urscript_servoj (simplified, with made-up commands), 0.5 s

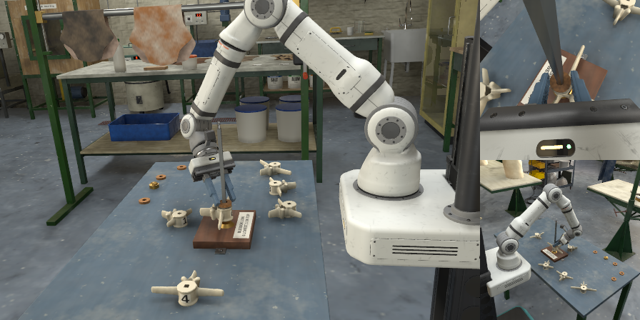R joints 11 41 109 32 69 22, 466 36 95, -41 58 -70, 82 57 -1, 34. Torso joints 525. Base. Camera 245 1035 557, 16 -93 -33, -99 -15 -6
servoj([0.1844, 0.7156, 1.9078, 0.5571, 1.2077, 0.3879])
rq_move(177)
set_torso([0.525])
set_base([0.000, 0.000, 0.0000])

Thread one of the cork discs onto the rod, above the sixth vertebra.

servoj([0.1848, 0.7258, 1.9050, 0.5587, 1.2024, 0.3837])
rq_move(147)
set_base([0.000, 0.000, 0.0001])
